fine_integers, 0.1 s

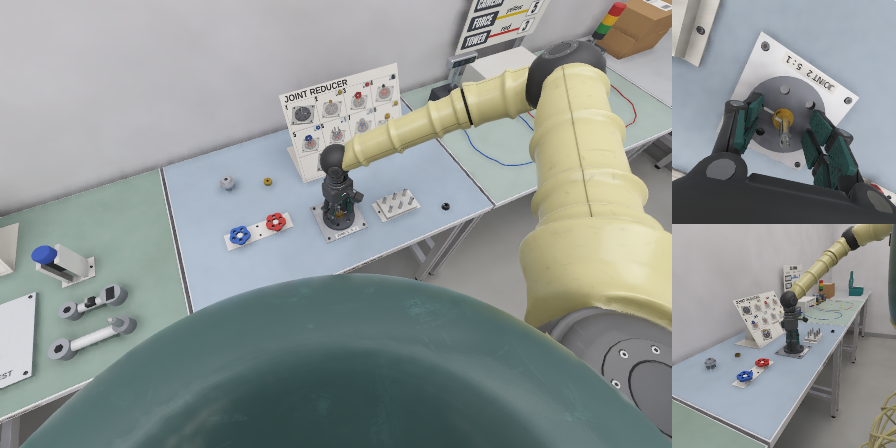R 634 -133 39, -4 -3 -100, -45 89 -1, 62. Base. Head -12 60. Camera 116 -14 859, 50 -10 -86, -21 -98 0
63427,-13290,3857,7134,-30081,292,6154,0,0,0,-2073,10385

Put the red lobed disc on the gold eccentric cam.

63444,-13325,3831,7153,-30087,269,8158,2,0,-3,-2081,10382
